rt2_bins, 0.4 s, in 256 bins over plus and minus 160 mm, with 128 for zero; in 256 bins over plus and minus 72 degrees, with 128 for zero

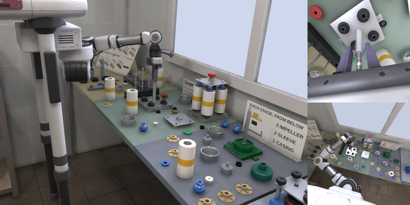R 693 146 161, 1 0 -100, -30 -95 0, 28. Base. Camera -38 -1109 588, 47 80 -36, 87 -49 4

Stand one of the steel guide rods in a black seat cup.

0 128 128 139 128 128 128 189 128 128 128
